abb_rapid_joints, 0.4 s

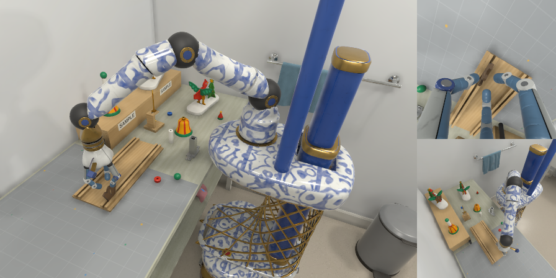R joints -39 53 5 72 -1 58 43, 468 388 96, -7 0 -100, 100 0 -7, 30, tips 0 -23 146, 20 12 147, -19 11 147. Torso joints 531. Base. Camera -36 857 766, 25 -75 -61, -93 -36 6
MoveAbsJ [-39.3,53.2,5.1,72.3,-1.3,57.6,43.3], vmax, fine, tool0;
g_MoveTo 30.2;
Set_thumb [0.0,-23.4,146.2];
Set_index [20.2,11.8,146.5];
Set_middle [-19.4,11.4,146.8];
Set_torso [531.5];
Set_base [0.0,0.0,0.0];

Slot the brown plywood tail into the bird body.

MoveAbsJ [-39.3,56.9,4.8,72.8,-1.3,53.5,43.5], vmax, fine, tool0;
g_MoveTo 16.4;
Set_thumb [0.0,-17.0,146.7];
Set_index [14.1,7.9,146.6];
Set_middle [-11.7,6.9,146.9];
Set_base [0.0,0.1,0.0];
